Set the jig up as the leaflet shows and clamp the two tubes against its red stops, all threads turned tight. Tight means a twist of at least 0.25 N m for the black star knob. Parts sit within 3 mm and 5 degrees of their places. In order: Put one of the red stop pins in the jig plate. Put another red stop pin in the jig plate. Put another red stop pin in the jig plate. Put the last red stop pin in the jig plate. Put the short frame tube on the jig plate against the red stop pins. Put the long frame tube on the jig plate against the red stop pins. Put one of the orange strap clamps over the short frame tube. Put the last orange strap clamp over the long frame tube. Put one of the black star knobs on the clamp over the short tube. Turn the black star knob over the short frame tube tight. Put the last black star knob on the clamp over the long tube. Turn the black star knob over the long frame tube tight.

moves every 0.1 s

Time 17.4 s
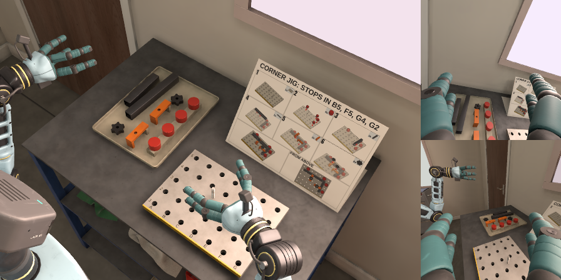C554 R507712370448515584585502552112t519434631i519566631m481566631r481434631e517761276 L419699460572509569567468433112t519566631i519434631m481434631r481566631e361764400

R499500499 L499499499t500499500i500501500m500501500r500499500
L500501499t500488500i500512500m500512500r500488500
L501502499t500488500i500512500m500512500r500488500
L501503498t500489500i500511500m500511500r500489500
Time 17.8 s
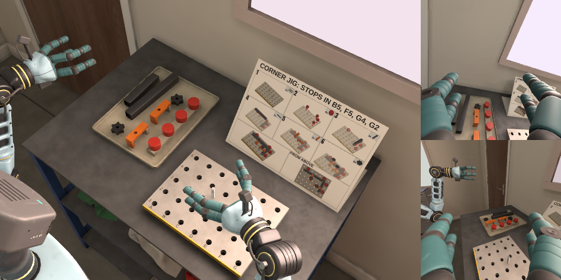C554 R507713370448515584585502552112t519434631i519566631m481566631r481434631e517761276 L419699460572509569567468434094t519555631i519444631m481444631r481556631e361765400

R500499499 Lt500489500i500511500m500511500r500489500
Lt500489500i500511500m500511500r500489500
Lt500489500i500511500m500511500r500489500
Lt500489500i500511500m500511500r500489500
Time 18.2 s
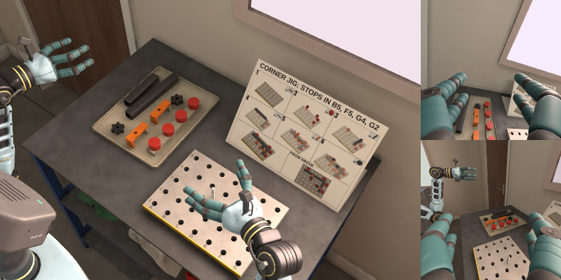C554 R507712370448515584585502552112t519434631i519566631m481566631r481434631e517761276 L419700460572509569567468434069t519542631i519456631m481456631r481544631e362765400

Lt500489500i500511500m500511500r500489500
Lt500490500i500511500m500511500r500489500
Lt500495500i500505500m500505500r500495500
L499499498t500497500i500505500m500505500r500495500
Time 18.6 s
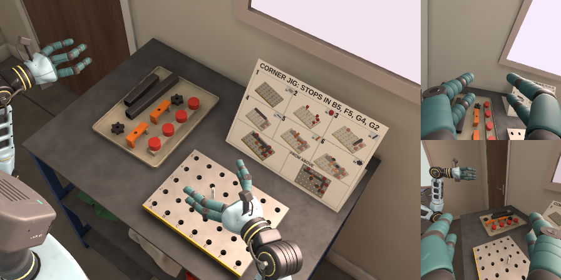C554 R507712370448515584585502552112t519434631i519566631m481566631r481434631e517761276 L419699460572509569567468434048t519531631i519466632m481466632r481534632e362765400

Lt500496499i500505499m500505499r500495499
Lt500490498i500514497m500514497r500486497
L499499499t500501500i500501500m500501500r500499500
hold
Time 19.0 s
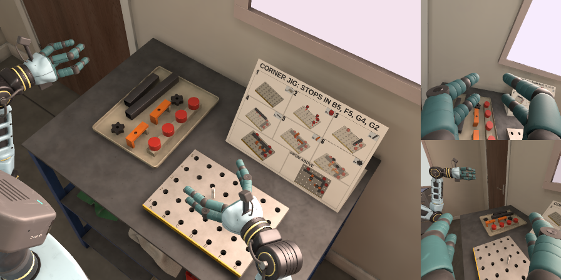C554 R507712370448515584585502552112t519434631i519566631m481566631r481434631e517761276 L419699460572509569567468434034t519525630i519475630m481475630r481525630e361765400

Lt500505501i500495501m500495501r500505501
B500500499
B500502493
B499506482
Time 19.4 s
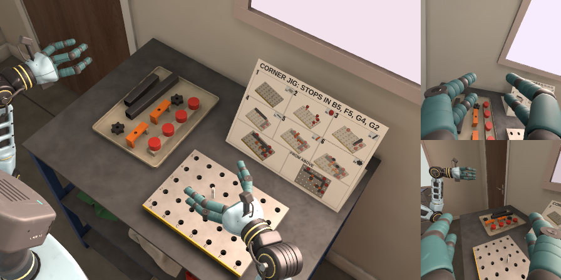C554 R508712370449515584586502552112t519434631i519566631m481566631r481434631e517761276 L420699460573509568567468433044t519530631i519470631m481470631r481530631e362765400

B499510470
B499513459
B498516449
B498519440
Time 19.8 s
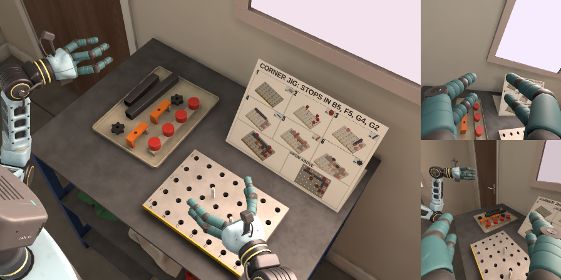C554 R510713361459515590591502541112t519434631i519566631m481566631r481434631e508761267 L434699461580509559559468426044t519530631i519470631m481470631r481530631e369765409

B498521433
B498523427
B499524424
B499524423
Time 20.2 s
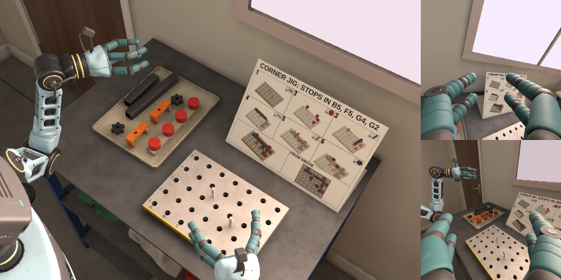C554 R511712343482515597598502518112t519434631i519566631m481566631r481434631e489761253 L462699458592509538539468413044t519530631i519470631m481470631r481530631e384765422

B498523425
B498523427
B498522432
B498519438
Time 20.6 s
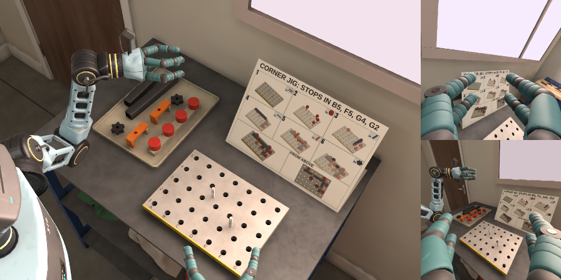C554 R509712328501515599600502498112t519434631i519566631m481566631r481434631e467761244 L483699451598509519521468408044t519530631i519470631m481470631r481530631e402765431

B499516447
B499514457
B499511467
B499507478
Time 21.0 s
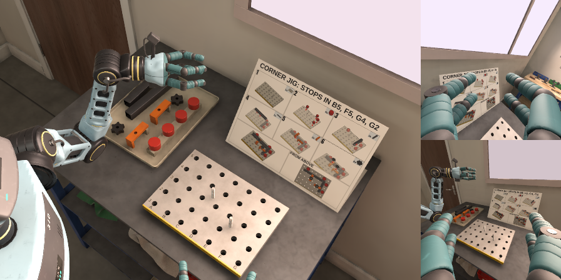C554 R506712318516515598599502484112t519434631i519566631m481566631r481434631e453761240 L498699443599509505508468406044t519530631i519470631m481470631r481530631e414765435

hold
hold
hold
hold
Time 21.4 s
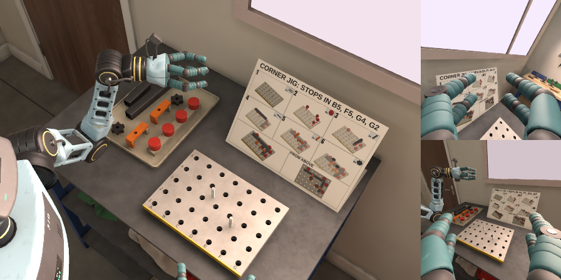C554 R506713317516515598599502483112t519434631i519566631m481566631r481434631e452761240 L499699442599509504507468406044t519530631i519470631m481470631r481530631e416765435

hold
hold
R499501500 L498501500
R499508499e500508500 L499507499e500508500
R499516499e500517500 L499516499e500517500
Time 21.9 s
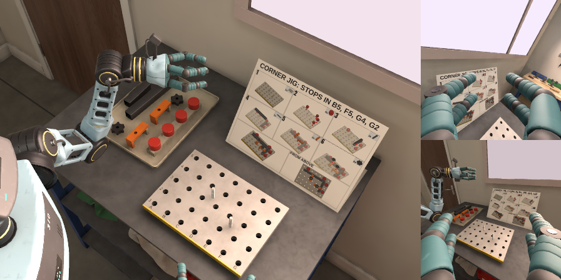C554 R506713317516515598599502483112t519434631i519566631m481566631r481434631e451762240 L499700442599509504507468406044t519530631i519470631m481470631r481530631e415766435

R499522499e501523500 L499522499e501523501
R499522500e502524500 L499523500e501523501
R499518500e501519500 L499517500e501518501
hold
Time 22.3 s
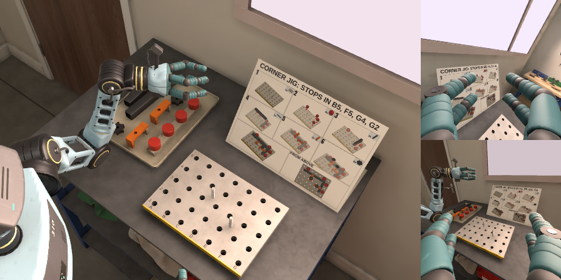C554 R506721317516515598599502483112t519434631i519566631m481566631r481434631e452770240 L499708442599509504507468406044t519530631i519470631m481470631r481530631e416774435

hold
hold
hold
L500500498
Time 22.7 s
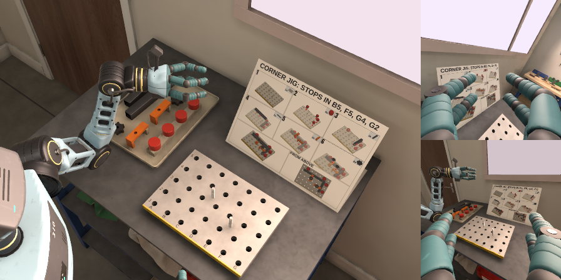C554 R506722317516515598599502483112t519434631i519566631m481566631r481434631e452771240 L499709442599509504507468406044t519530631i519470631m481470631r481530631e416774435

L502497492501502500500
L506493481503505501500
L510489468506509502500
L513488456508512503500
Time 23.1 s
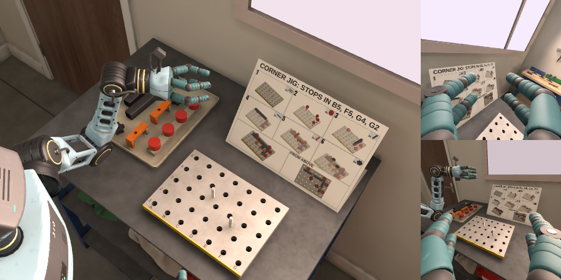C554 R506722317516515598599502483112t519434631i519566631m481566631r481434631e452771240 L501707437599510499502471404044t519530631i519470631m481470631r481530631e418772438

L514490446511514505500e512472523
L514495440513515508500e511465527
L512504439515515511500e510458529
L508515443516513514500e506454528
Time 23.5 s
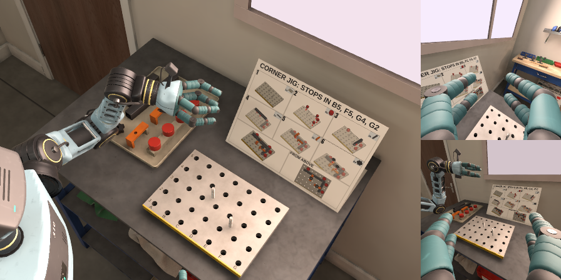C554 R506722317516515598599502483112t519434631i519566631m481566631r481434631e452771240 L506705419597518487490483402044t519530631i519470631m481470631r481530631e422760447

L505528454517509518500e500450528
L501541470517505521500e492446526
L496551491516499524500e483445525
L490558514514493526500e475447521
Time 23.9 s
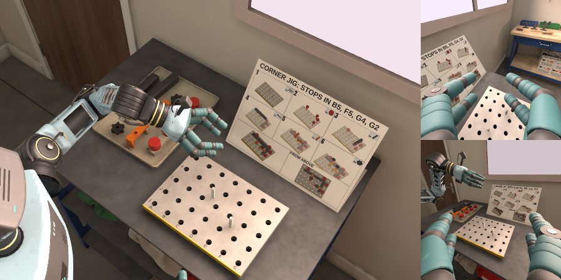C554 R506722317516515598599502483112t519434631i519566631m481566631r481434631e452771240 L508719403588546486483503401044t519530631i519470631m481470631r481530631e421741456

L483561537512486528500e466448518
L475561555508480528500e459455514
L466558567504474526500e454464509
L456555572499471524500e451474503
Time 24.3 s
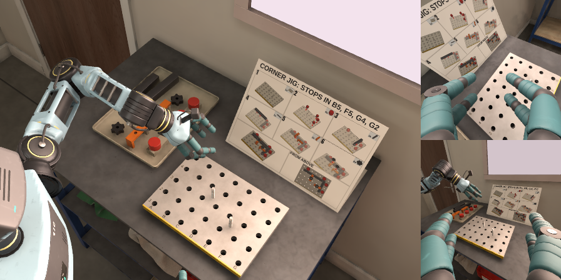C554 R506722317516515598599502483112t519434631i519566631m481566631r481434631e452771240 L502739417571570507499512401044t519530631i519470631m481470631r481530631e407725462

L448551570496469522500e451480500
L443548563493469520500e452485496
L441544553490470517500e456493493
L443540541488472514500e460507492
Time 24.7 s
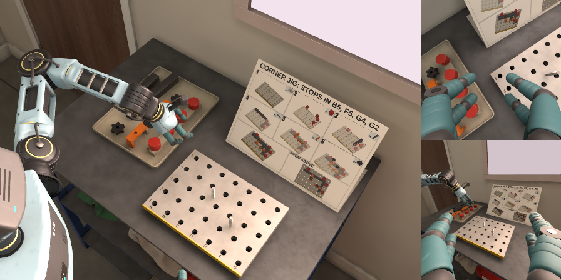C554 R506722317516515598599502483112t519434631i519566631m481566631r481434631e452771240 L481760445541587525537509407044t519530631i519470631m481470631r481530631e388718460

Re500500500 L448537528487475512500e466514491
Re500501500 L456533517488479510500e473515492
Re499500500 L465526510489483508500e479512492
L474519505492488505500e485509493
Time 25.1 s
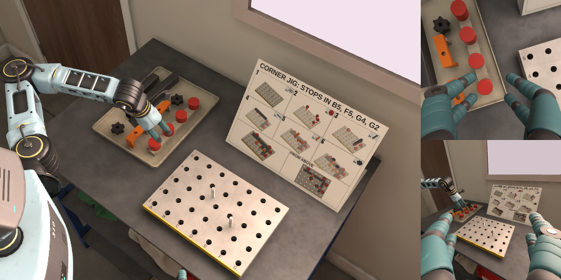C554 R506722318516515598599502483112t519434631i519566631m481566631r481434631e452771240 L464772453524595520560502420044t519530631i519470631m481470631r481530631e376723457

L484512502495492503500e491506496
L492505500
hold
hold
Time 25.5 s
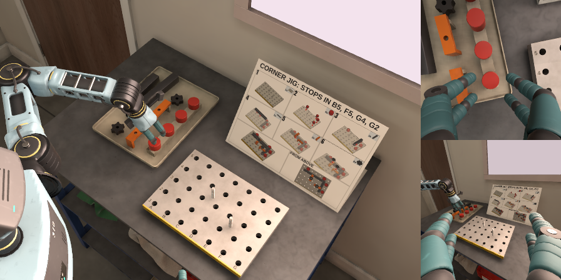C554 R506722317516515598599502483112t519434631i519566631m481566631r481434631e452771240 L460775454520596517565500424044t519530631i519470631m481470631r481530631e373724456

L499499499
hold
L499501499
L499509500
L499519500
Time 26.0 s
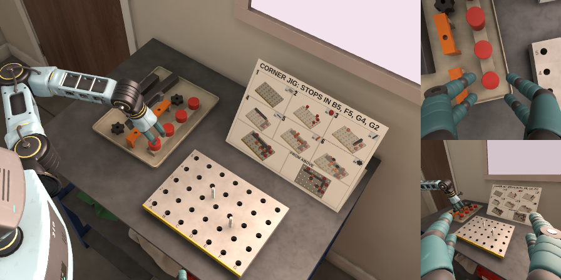C554 R506722317516515598599502483112t519434631i519566631m481566631r481434631e452771240 L460777454520597517565500424044t519530631i519470631m481470631r481530631e373724456

L499528500499500500500
L499532500
L498531499
L498525499500500500500
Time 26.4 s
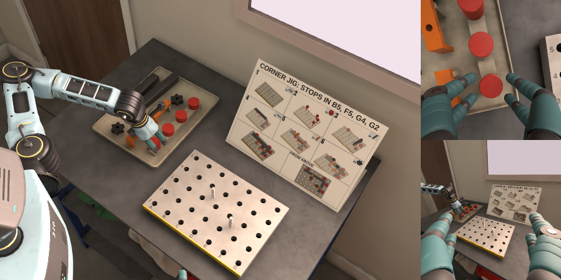C554 R506722317516515598599502483112t519434631i519566631m481566631r481434631e452771240 L460788454519597516566500424044t519530631i519470631m481470631r481530631e374723456

L499515499
hold
hold
hold
L499500499t500495500i500505500m500505500r500495500
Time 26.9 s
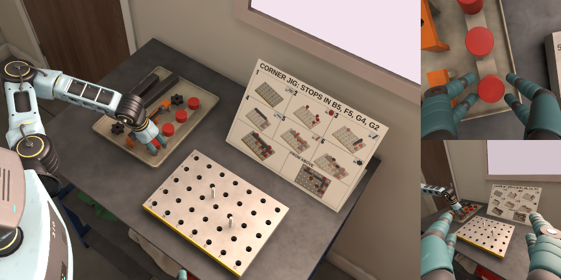C554 R506722317516515598599502483112t519434631i519566631m481566631r481434631e452771240 L460791454519597516565500424044t519530631i519470631m481470631r481530631e375723457

hold
Lt500494500i500505500m500505500r500495500
L499500500t500494500i500505500m500505500r500495500
Lt500494500i500505500m500505500r500495500
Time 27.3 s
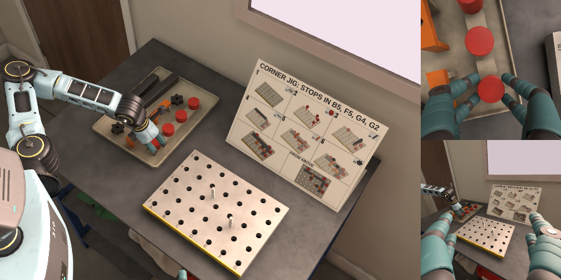C554 R506722317516515598599502483112t519434631i519566631m481566631r481434631e452771240 L460791454519597516565500424030t519522631i519476631m481476631r481524631e375723457

Lt500494500i500505500m500505500r500495500
Lt500499500i500505500m500505500r500495500
Li500502500m500505500r500495500
Lt500498500m500501500r500499500
Lt500491497i500510497m500508497r500490497
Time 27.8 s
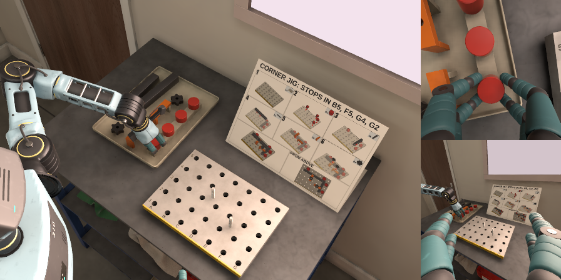C554 R506722317516515598599502483112t519434631i519566631m481566631r481434631e452771240 L460791454519597516565500424025t519521632i519479631m481481631r481520632e375723457

Lt500486495i500517494m500516494r500483493
L499498499i500518493m500517493r500481492
L499491500t500487495i500518493m500517493r500479492
L499482499t500485494i500519492m500519492r500477490
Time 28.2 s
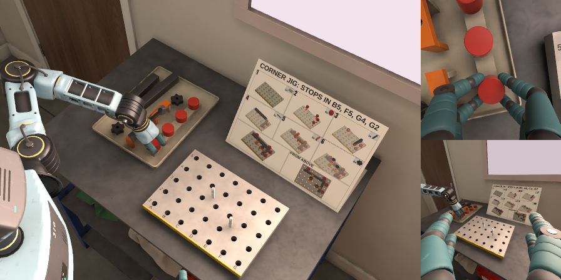C554 R506722317516515598599502483112t519434631i519566631m481566631r481434631e452771240 L460791454519597516566500424019t519518631i519483630m481483630r481518631e375723457

L499475497500501500500t499484494i500521491m500521491r500477490
L502474490500503500500t499486495i500519492m500519492r500480491e501503500
L508475476500506501500t499485494i500522490m500521490r500478490e511503505
L515479460500510501500e525502509
